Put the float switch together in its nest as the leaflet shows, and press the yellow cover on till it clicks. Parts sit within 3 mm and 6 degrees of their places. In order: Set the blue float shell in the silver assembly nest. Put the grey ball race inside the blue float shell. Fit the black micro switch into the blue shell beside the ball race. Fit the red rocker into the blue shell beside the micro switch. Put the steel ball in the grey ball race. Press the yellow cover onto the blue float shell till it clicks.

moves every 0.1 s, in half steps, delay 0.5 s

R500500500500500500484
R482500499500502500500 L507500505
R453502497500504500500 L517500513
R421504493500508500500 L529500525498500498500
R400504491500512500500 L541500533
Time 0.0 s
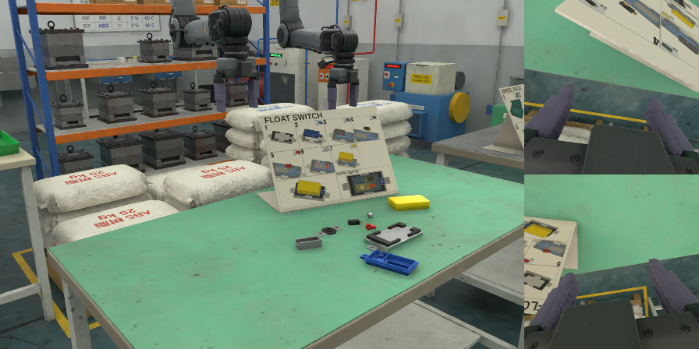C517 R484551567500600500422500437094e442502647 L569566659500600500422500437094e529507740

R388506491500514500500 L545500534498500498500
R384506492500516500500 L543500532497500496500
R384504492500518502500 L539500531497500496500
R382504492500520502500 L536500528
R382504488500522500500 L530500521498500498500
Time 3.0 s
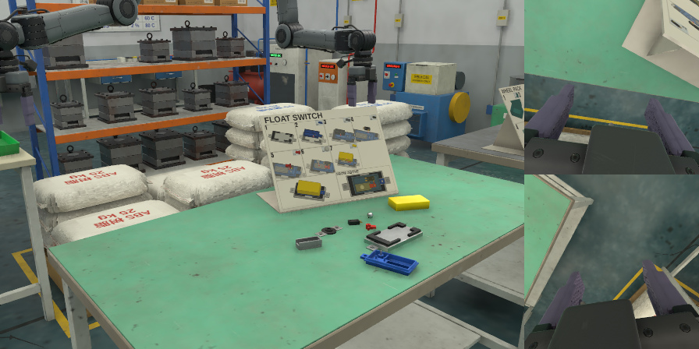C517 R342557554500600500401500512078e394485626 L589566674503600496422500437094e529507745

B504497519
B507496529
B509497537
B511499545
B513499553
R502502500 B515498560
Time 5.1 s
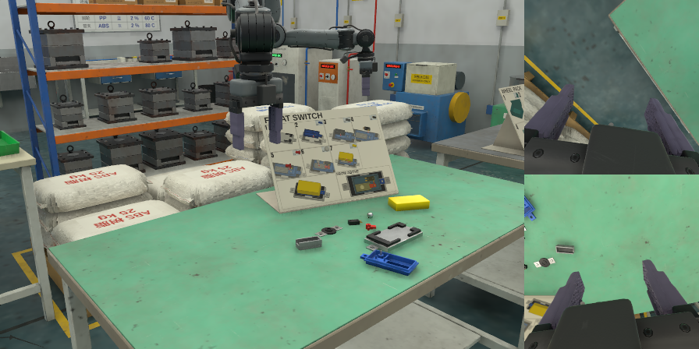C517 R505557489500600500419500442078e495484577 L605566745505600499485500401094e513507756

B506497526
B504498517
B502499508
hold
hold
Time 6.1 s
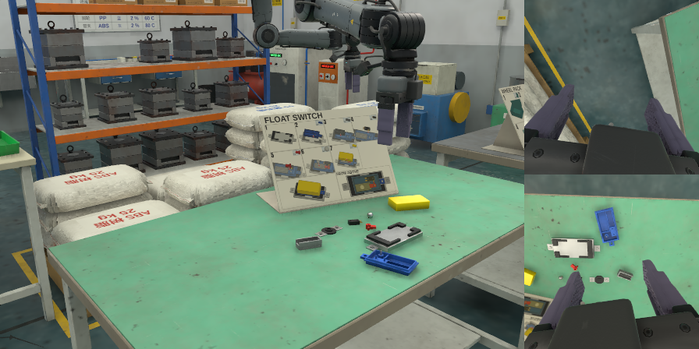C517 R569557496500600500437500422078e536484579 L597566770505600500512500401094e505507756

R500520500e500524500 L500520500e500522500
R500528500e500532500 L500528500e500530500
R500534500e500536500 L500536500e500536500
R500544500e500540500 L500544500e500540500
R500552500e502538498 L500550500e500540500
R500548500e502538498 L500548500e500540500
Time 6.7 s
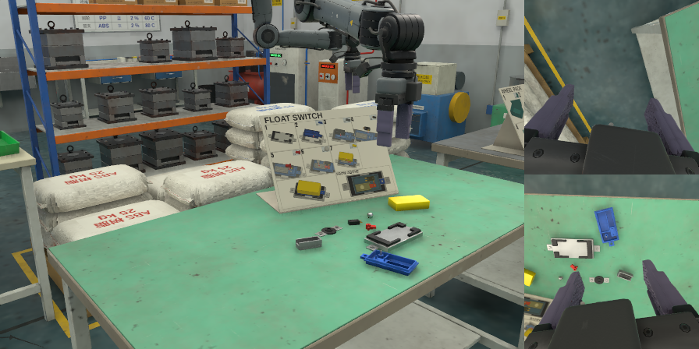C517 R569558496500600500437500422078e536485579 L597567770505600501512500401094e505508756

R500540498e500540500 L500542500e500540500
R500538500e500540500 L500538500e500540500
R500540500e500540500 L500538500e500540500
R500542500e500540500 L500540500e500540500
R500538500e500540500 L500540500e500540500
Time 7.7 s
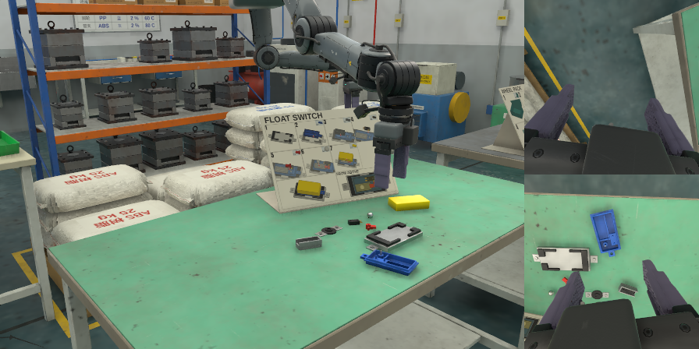C517 R569581496500600500437500422078e536506578 L597590770505600501512500401094e505530756

R500540500e500540500 L500540500e500540500
R500538500e500540500 L500538500e500540500
R500538500e500540500 L500540500e500540500
R500540500e500540500 L500540500e500540500
R500540500e500540500 L500540500e500540500
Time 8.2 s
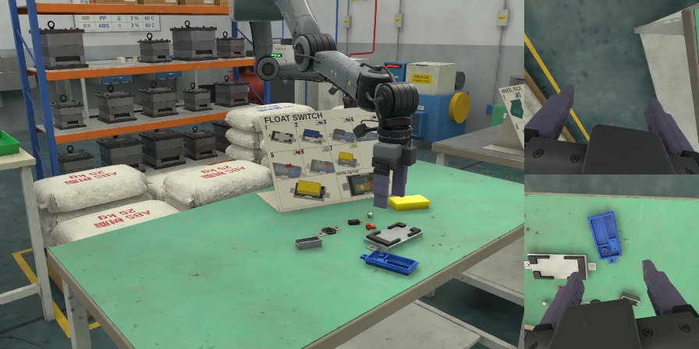C517 R569592496500600500437500422078e536517578 L597601770505600501512500401094e505541756

R500538500e500540500 L500538500e500540500
R500538500e500540500 L500538500e500540500
R500540500e500540500 L500540500e500540500
R500540500e500540500 L500540500e500540500
R500542500e500540500 L500540500e500540500
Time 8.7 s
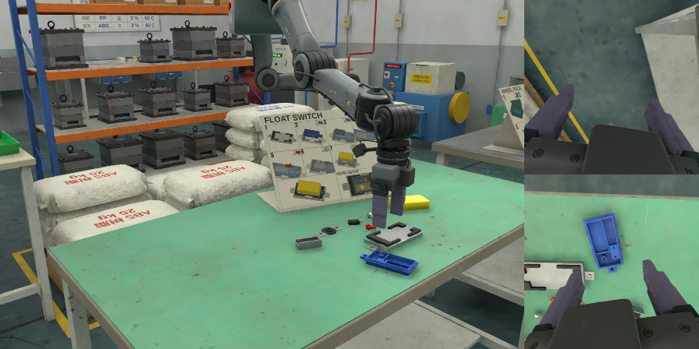C517 R569603496500600500437500422078e536528578 L597612770505600501512500401094e505552756

R500538500e500540500 L500538500e500540500
R500532500e498542502 L500532500e500540500
R500522500e498538502 L500524500e500536498
R500514500e498524502 L500514500e500522498
L500506500
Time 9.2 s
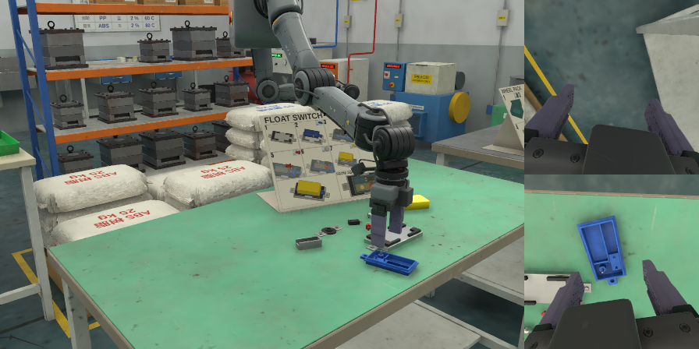C517 R569614496500600500437500422078e536539578 L597623770505600501512500401094e505563756

R500502500
hold
hold
hold
R515514501500496500500
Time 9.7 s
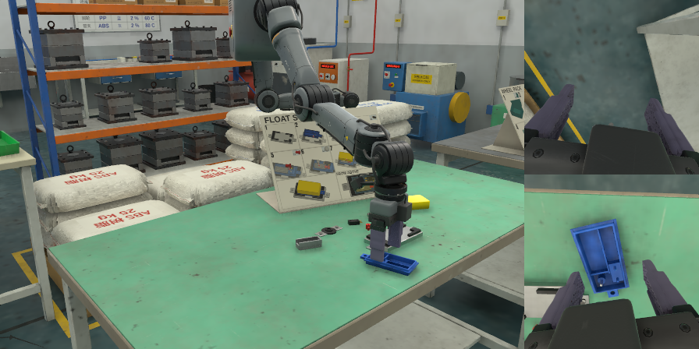C517 R569621496500600500437500422078e536549579 L597630770505600500512500401094e505572756

R525526503500494500500
R519526504500496500500
R507522503
R500516500
R500512498
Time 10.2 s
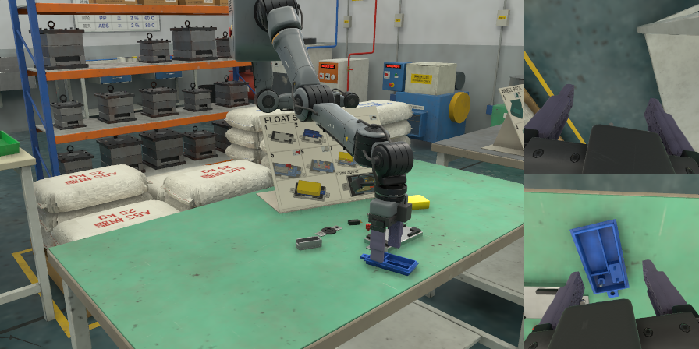C517 R569622496500600500437500422078e536549579 L597631770505600501512500401094e505572756

hold
hold
hold
hold
hold
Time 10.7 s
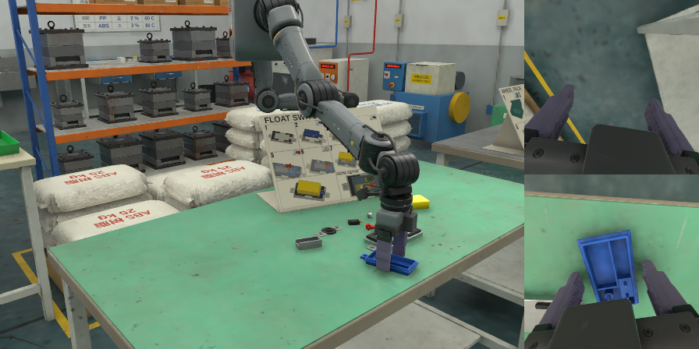C517 R573628497500600500440500420078e538546576 L597631770505600501512500401094e505572756

R500500500500500500472
hold
hold
hold
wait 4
R500498500 L500496500
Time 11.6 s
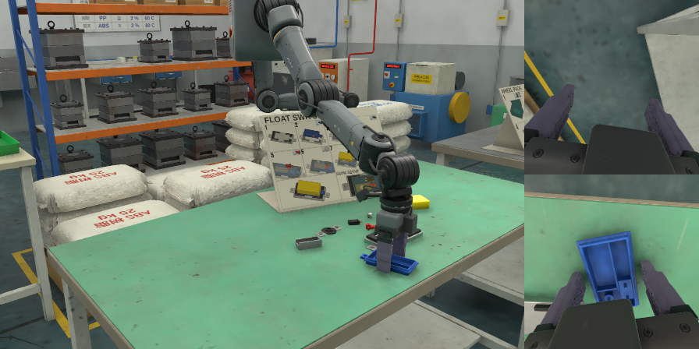C517 R573628497500600500440500420068e538546576 L597631770505600501512500401094e505572756

R500488500500500500490e500490502 L500488500e500488500
R500474500e500474500 L500474500e500472500
R500462500e498462500 L500462500e500462500
R500452500e499464504 L500454498e500458500
R500450500e499464504 L500452500e500460500
R500456500e498462502 L500456500e500460500
R500460500e500460500 L500460500e500460500
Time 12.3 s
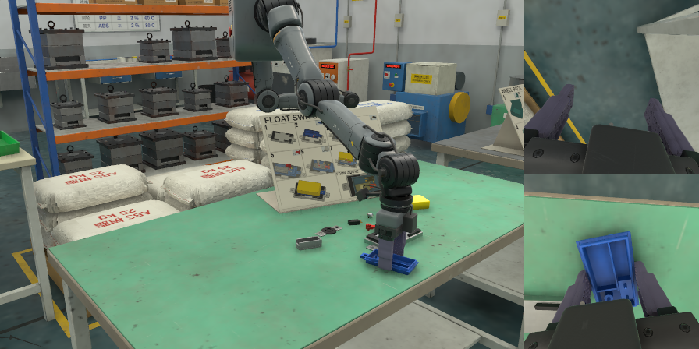C517 R573627497500600500440500420058e538545576 L597629770505600501512500401094e505572756

R500460500e500460500 L500462500e500460500
R500460500e500460500 L500462500e500460500
R500462500e500460500 L500462500e500460500
R500460498e500460500 L500460500e500460500
R500462498e500460500 L500462500e500460500
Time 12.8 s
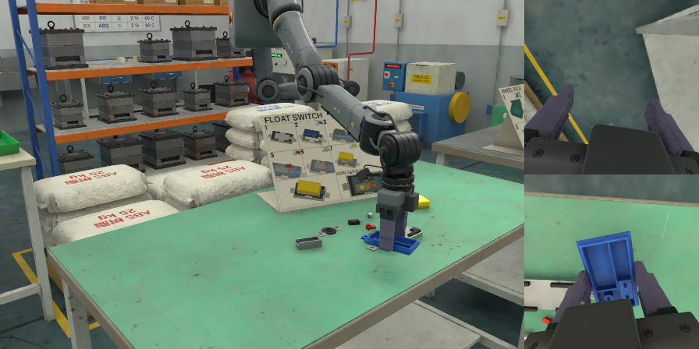C517 R573615497500600500440500420058e538535577 L597617770505600501512500401094e505561756

R500460500e500460500 L500462500e500460500
R500460500e500460500 L500462500e500460500
R500464500e500460500 L500464500e500460500
R502472500e501456496 L500472500e500460500
R500486500e503468495 L500486500e500474500
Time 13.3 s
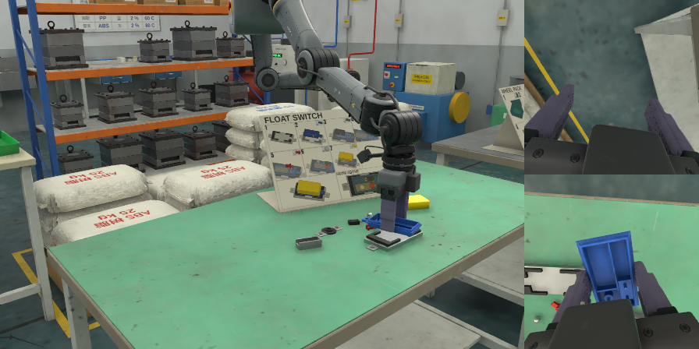C517 R572604497500600500440500420058e538524577 L597606770505600501512500401094e505549756

R500496500
hold
hold
hold
R501502504500502500500
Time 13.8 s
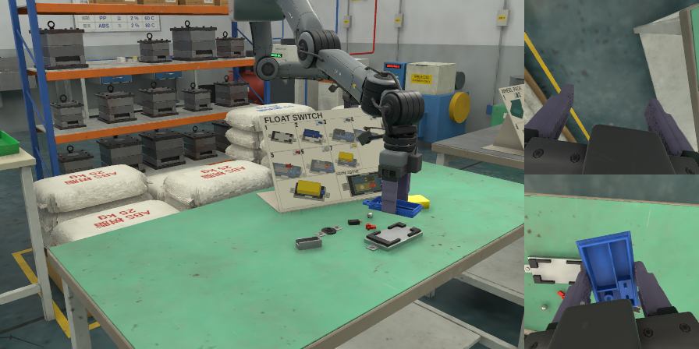C517 R573594497500600500440500420058e538512576 L597596770505600501512500401094e505538756

R506514521500522500500
R512526542500544500500 L500498500
R519532555500566500500
R519534555500580500500
R518532552500586500500
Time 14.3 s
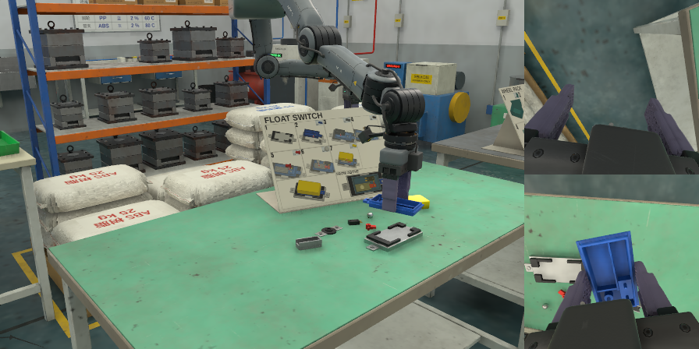C517 R573593497500600500439500420058e539511576 L597596770505600501512500401094e505537756

R516530550500588502500
R516530550500588502500
R516530550500586500500
R516532552500586500500
R516534552500584502500
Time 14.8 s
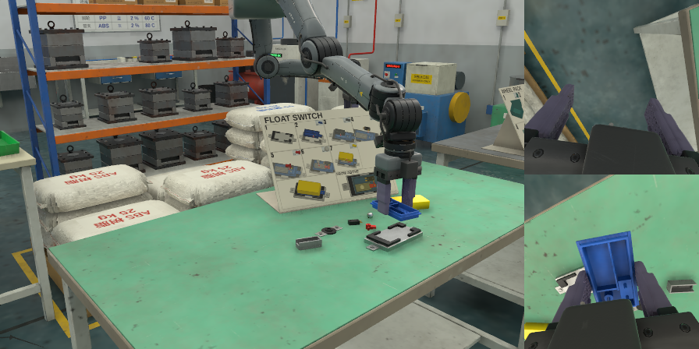C517 R576601510500600500406501465058e541518587 L597596770505600501512500401094e505537756

R516536550500574502500
R514538542500558502500
R509538527500538500500
R504534511498518500500
R500526502500506500500
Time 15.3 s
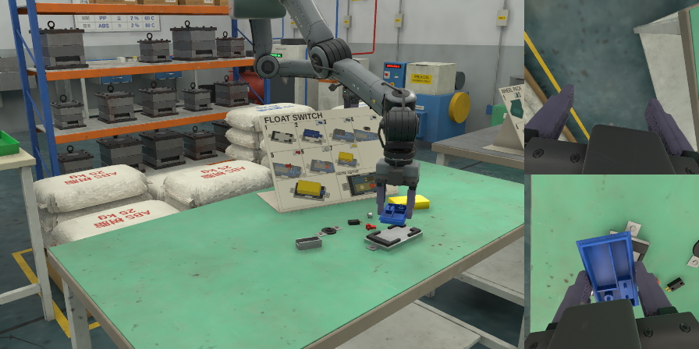C517 R581610524501600500412500547058e549521597 L597596770505600501512500401094e505537756

R502516500
R500506500
hold
hold
hold
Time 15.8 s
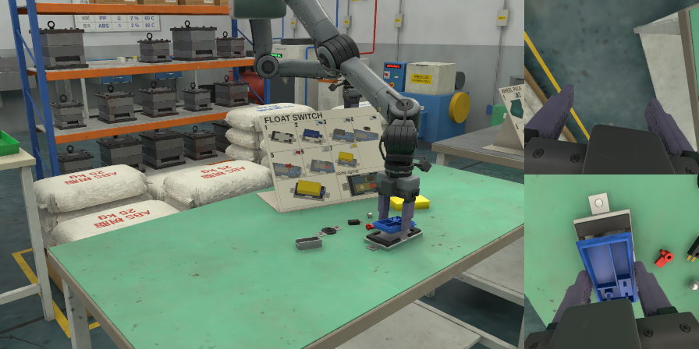C517 R583620532500600500437500578058e555519599 L597596770505600501512500401094e505537756

R500502500498500500508
R498502500
hold
R498502500500500502500
hold
hold
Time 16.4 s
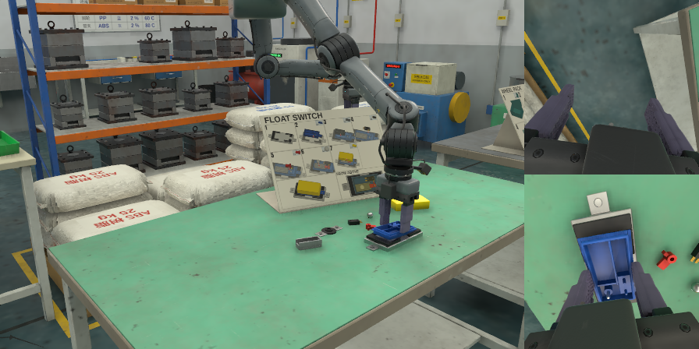C517 R583622532500600500438500578051e555518597 L597596770505600501512500401094e505537756

hold
hold
R500500502
R501500504500498498500
R501502504501498496500
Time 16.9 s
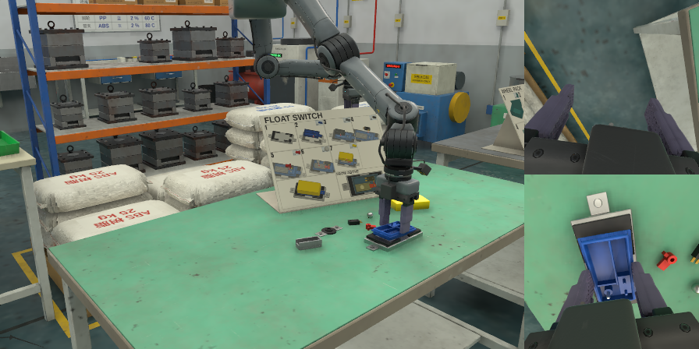C517 R583622532500600500438500578051e555518597 L597596770505600501512500401094e505537756

R500504500503500493500
R498506500505500493500
R498504500505500495500
R498504500504500497500
R500502500504500497500
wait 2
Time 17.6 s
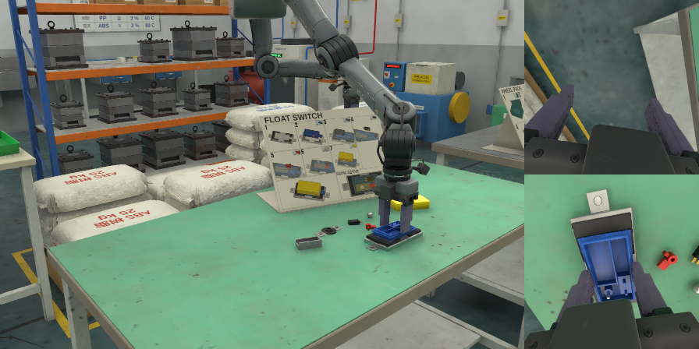C517 R583622532503600501437501578051e554519598 L597596770505600501512500401094e505537756

R500502500500500500520
hold
hold
hold
hold
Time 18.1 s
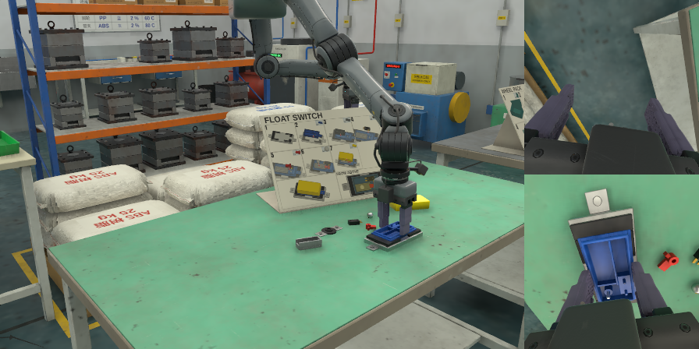C517 R583623532507600504437501577052e553518597 L597596770505600501512500401094e505537756

hold
hold
hold
hold
hold
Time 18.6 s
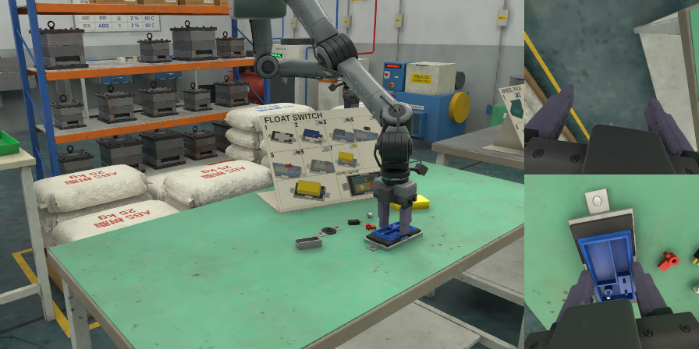C517 R583623532506600504437501577057e553518596 L597596770505600501512500401094e505537756

hold
hold
R500498500
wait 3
R494474499500502500500
R483450497500504500500
R449460491498508502500
R411480485499516504500
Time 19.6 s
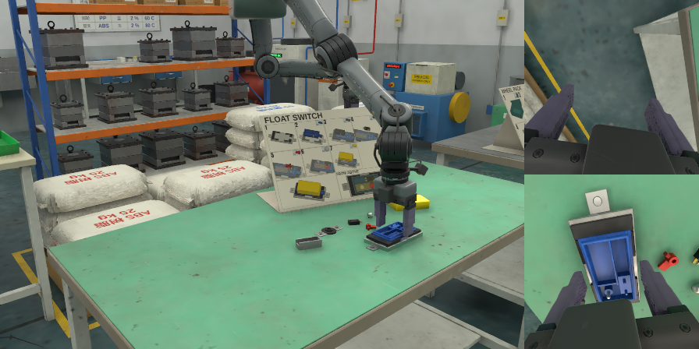C517 R583623532507600504437501577072e553518597 L597596770505600501512500401094e505537756

R390492480499522504500
R388498481499524504500
R393500484499524504500
R399500483499522506500
R409500485499520506500
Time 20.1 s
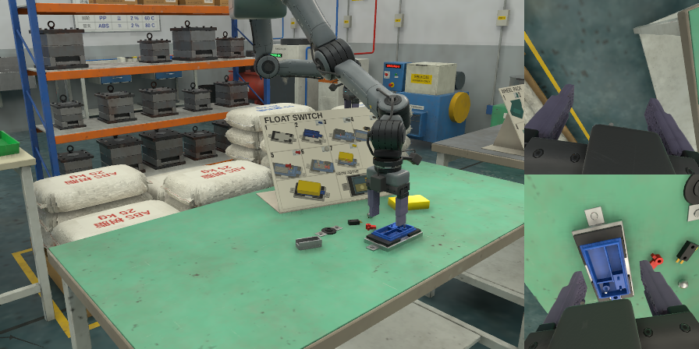C517 R575615530506600503441501580072e552522603 L597596770505600501512500401094e505537756

R420500487499518504500
R429500491498512502500
R442502493500508502500
R456510494500506502500
R470516494500504502500
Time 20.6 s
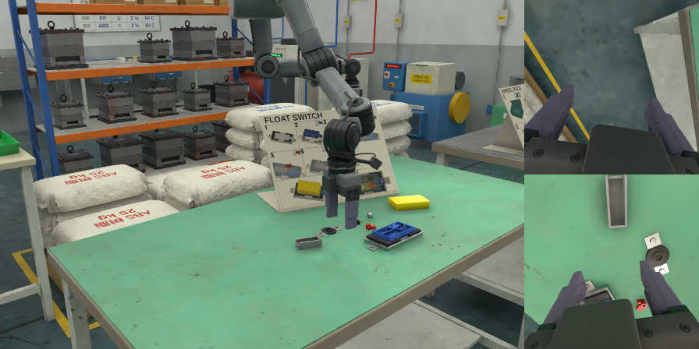C517 R546615525502600501460500591072e542527604 L597596770505600501512500401094e505537756

R484518499
R494514499
hold
hold
hold
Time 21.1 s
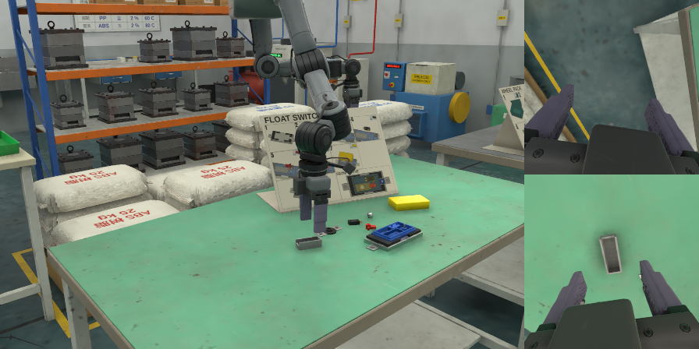C517 R530616523500600500469500595072e536528602 L597596770505600500512500401094e505537756

hold
R502516500500502500470
R502528500
R500528500
R498524500
R498518500
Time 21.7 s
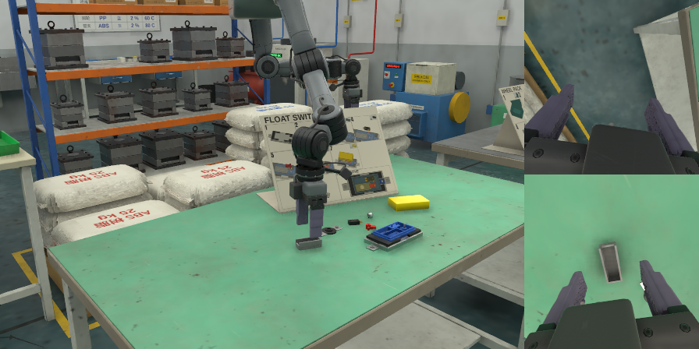C517 R528618523500600500469499595072e535528600 L597596770505600501512500401094e505537756

R500512500
hold
R500502500
hold
hold
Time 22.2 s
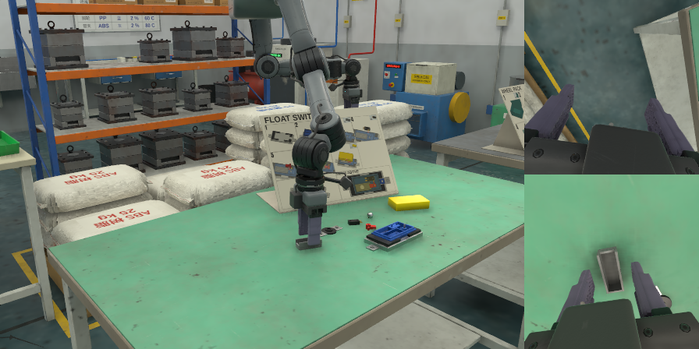C517 R528625523500600501470499595043e535527598 L597596770505600501512500401094e505537756

R500500500500500500475
hold
hold
hold
hold
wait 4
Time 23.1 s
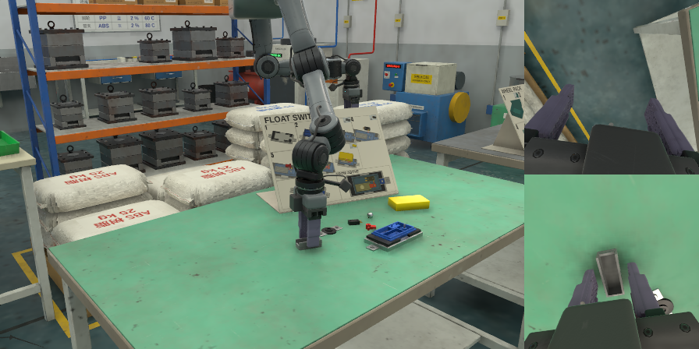C517 R528626523500600501470499595042e535527597 L597596770505600501512500401094e505537756

R500500500500500500490
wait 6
R500468500
R502438500500496500500
R512440500500476500500
R521454502500454500500
R538474505502432500500
R552490506502416500500
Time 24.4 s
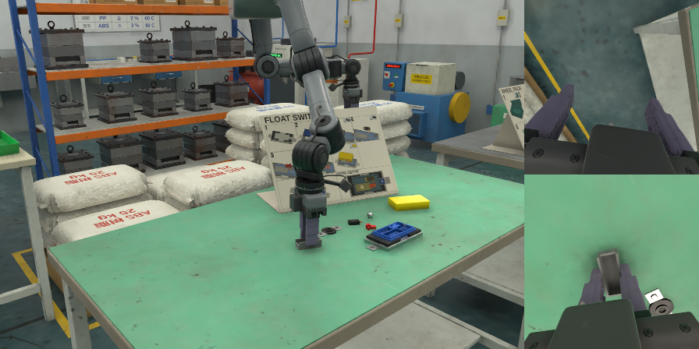C517 R528625523500600501470499595024e535527597 L597596770505600501512500401094e505537756

R554496504500408498500
R548500505500408498500
R545500503500408500500
R545500503500408500500
R544500504500408498500
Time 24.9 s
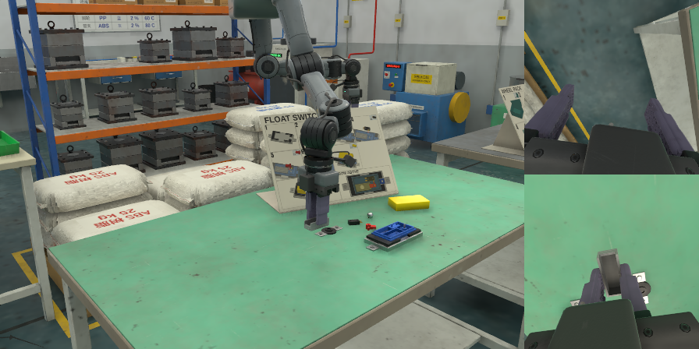C517 R535613523499600500434499575024e533530604 L597596770505600501512500401094e505537756

R539500503502410498500
R541500502502410498500
R541498502500408498500
R542500504500408500500
R542500504500410500500
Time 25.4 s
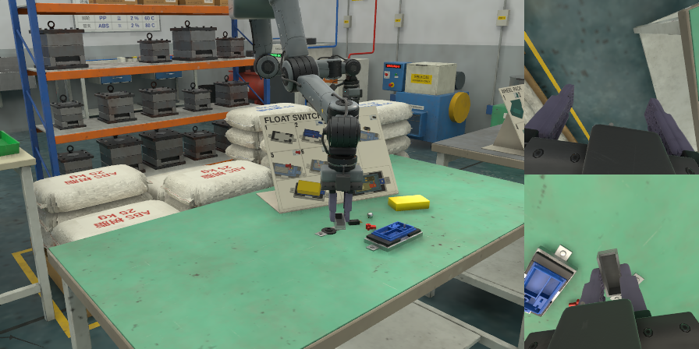C517 R548613524499600500400499495024e529532608 L597596770505600501512500401094e505537756

R543500502500410498500
R543500502502410498500
R545500503502408500500
R550498505500410500500
R554500504500412498500
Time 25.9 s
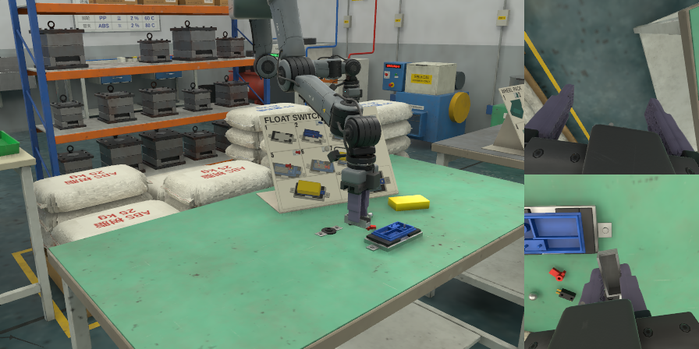C517 R560613526499600500441500419024e526532606 L597596770505600501512500401094e505537756

R554504504502418498500
R545512503502438500500
R533518502500460500500
R517520503500482498500
R504516501
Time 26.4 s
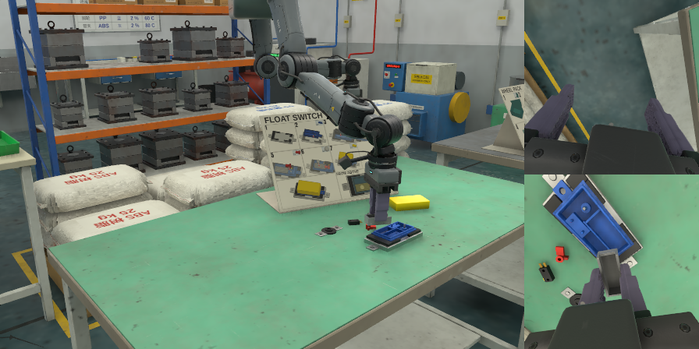C517 R573613527499600500525500403024e526529599 L597596770505600501512500401094e505537756

hold
R500502498
hold
R500500500
hold
